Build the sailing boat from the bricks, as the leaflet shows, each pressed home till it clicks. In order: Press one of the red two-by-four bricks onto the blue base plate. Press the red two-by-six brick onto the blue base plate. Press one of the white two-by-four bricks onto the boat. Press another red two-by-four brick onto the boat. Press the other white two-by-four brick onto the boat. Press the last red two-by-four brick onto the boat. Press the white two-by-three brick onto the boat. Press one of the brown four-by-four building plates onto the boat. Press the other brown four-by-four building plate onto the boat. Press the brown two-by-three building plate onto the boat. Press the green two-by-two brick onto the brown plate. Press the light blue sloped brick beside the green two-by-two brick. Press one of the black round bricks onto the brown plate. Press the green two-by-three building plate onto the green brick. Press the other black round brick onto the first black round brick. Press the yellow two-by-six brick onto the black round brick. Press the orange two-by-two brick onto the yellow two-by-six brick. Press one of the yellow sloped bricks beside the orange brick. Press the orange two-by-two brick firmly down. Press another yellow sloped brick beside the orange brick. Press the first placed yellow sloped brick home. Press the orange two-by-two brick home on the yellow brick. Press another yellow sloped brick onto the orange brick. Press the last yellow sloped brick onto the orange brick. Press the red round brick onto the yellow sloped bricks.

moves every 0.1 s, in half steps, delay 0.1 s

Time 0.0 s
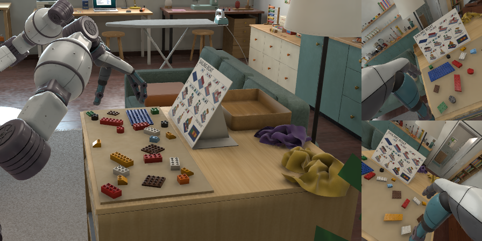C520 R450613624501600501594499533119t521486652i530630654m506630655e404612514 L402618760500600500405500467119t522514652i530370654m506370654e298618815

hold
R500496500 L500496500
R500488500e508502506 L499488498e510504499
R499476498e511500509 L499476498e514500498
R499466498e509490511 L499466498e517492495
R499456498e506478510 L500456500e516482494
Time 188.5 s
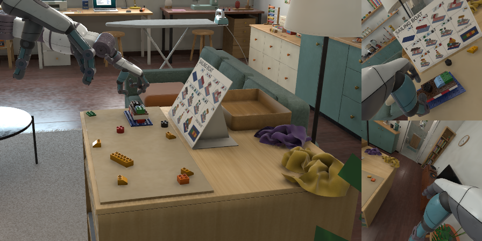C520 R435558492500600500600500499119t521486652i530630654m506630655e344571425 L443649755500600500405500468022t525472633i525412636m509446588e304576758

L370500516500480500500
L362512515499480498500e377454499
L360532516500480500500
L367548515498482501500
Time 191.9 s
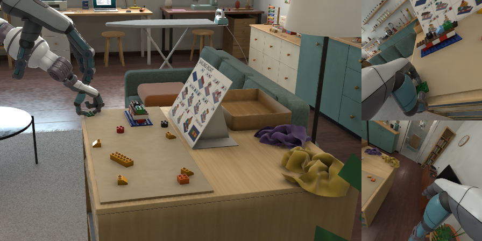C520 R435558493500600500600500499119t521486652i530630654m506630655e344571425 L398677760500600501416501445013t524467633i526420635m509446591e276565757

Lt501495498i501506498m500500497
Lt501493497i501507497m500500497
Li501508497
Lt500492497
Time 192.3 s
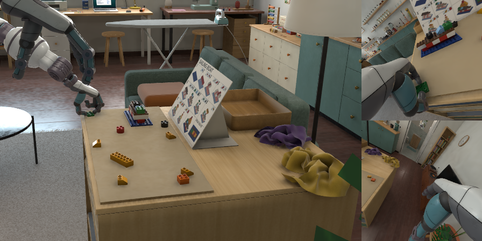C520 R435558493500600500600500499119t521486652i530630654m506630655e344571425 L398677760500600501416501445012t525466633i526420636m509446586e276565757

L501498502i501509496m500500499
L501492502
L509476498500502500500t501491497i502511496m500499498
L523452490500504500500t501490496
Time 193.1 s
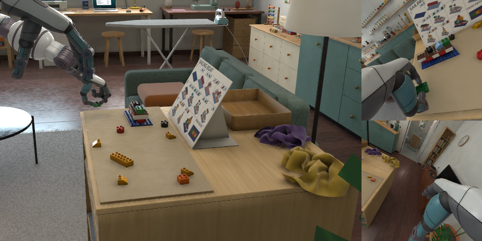C520 R434558492500600500600500499119t521486652i530630654m506630655e344571425 L412660754501600501413501451013t524466634i526421636m509445583e281566758

L626466456500516500500
L629484453499518498500t501486494i502514493
L626496453499518498500
L624500453502518499500
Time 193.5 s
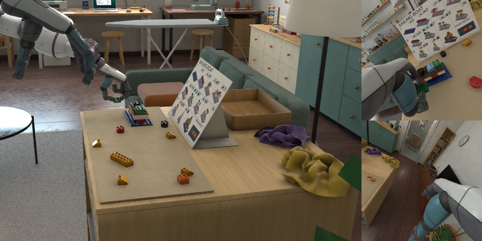C520 R435558493500600500600500499119t521486652i530630654m506630655e344571425 L437655745501600500407500462013t524466634i526421636m509445582e301575758

L612500458502514499500t502485493i503515492m500500499
L592500465500512497500e585526484
L564500476500508497500t501484493i503516492m500499498e560512487
L536500487
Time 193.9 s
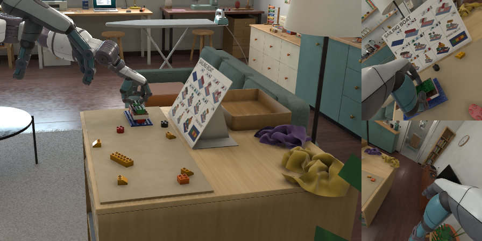C520 R435558493500600500600500499119t521486652i530630654m506630655e344571425 L456655738501600500404501471013t525466634i526421636m509445581e319581755

L514500495502502499500t501483492i503517491m500500498
hold
hold
hold
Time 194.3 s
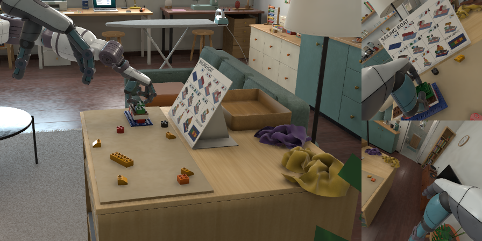C520 R435558493500600500600500499119t521486652i530630654m506630655e344571425 L458655737501600500404501471013t525466634i526421636m509445579e321581755

hold
L498504501497496500500
L498508501496494501500
L498512501496494501500
L500512500496496501500
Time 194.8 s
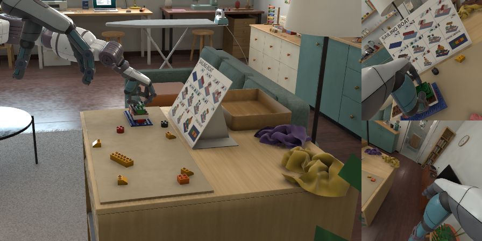C520 R435558493500600500600500499119t521486652i530630654m506630655e344571425 L458656737501600498405500469013t525466634i526421636m509445579e321582755

L500510500498496501500
L500508500
hold
hold
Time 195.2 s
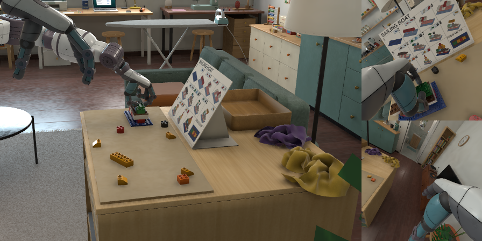C520 R435558493500600500600500499119t521486652i530630654m506630655e344571425 L458658737500600497406499467013t525466634i526421636m509445579e321582754

hold
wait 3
L497502500499500498500
L499502498
L500502497
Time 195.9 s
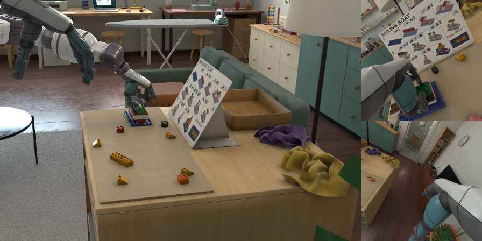C520 R435558493500600500600500499119t521486652i530630654m506630655e344571425 L458658737501600497406500467013t525466634i526421636m509445579e321582755

L502502499
L500502500
L500502503
L498502504
L500502503
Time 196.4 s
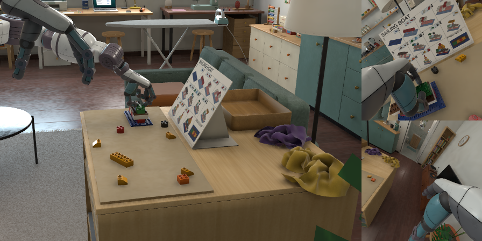C520 R435558492500600500600500499119t521486652i530630654m506630655e344571425 L458658737501600497406500467013t525466634i526421636m509445579e321582755

L501502502
hold
L500502500
L500506500
L500508500
L498516501
L497522503
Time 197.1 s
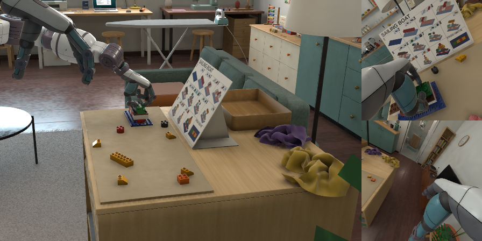C520 R434558492500600500600500499119t521486652i530630654m506630655e344571425 L458658737501600497406500467013t525466634i526420636m509445579e321582755

L497528503
L497530503
L497526503
hold
